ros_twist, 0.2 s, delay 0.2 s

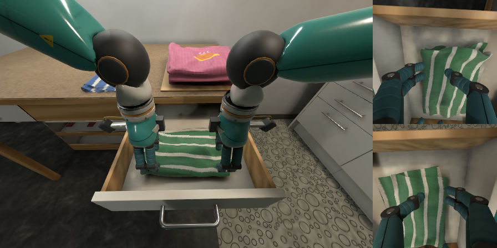R 362 -94 747, -3 -1 -100, -100 -3 3, 39, tips 0 -29 146, 12 27 146, -12 27 147. L 362 87 749, -2 0 -100, 100 2 -2, 38, tips 0 28 145, 12 -27 146, -12 -27 146. Base. Head 0 46. Camera 189 0 1045, 70 0 -72, 0 -100 0

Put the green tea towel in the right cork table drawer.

right_twist: {linear: {x: 0.071, y: -0.013, z: 0.001}, angular: {x: 0.00, y: 0.10, z: 0.00}}
right_gripper: {position: 0.039}
right_thumb: {thumb_x: 0.000, thumb_y: 0.000, thumb_z: 0.000}
right_index: {index_x: 0.000, index_y: 0.000, index_z: 0.000}
right_middle: {middle_x: 0.000, middle_y: 0.000, middle_z: 0.000}
left_twist: {linear: {x: 0.075, y: -0.049, z: 0.000}, angular: {x: 0.00, y: 0.11, z: 0.00}}
left_gripper: {position: 0.038}
left_thumb: {thumb_x: 0.000, thumb_y: 0.000, thumb_z: 0.000}
left_index: {index_x: 0.000, index_y: 0.000, index_z: 0.000}
left_middle: {middle_x: 0.000, middle_y: 0.000, middle_z: 0.000}
cmd_vel: {linear: {x: 0.000, y: 0.000}, angular: {z: 0.00}}
head: {pan: 0.00, tilt: 0.00}
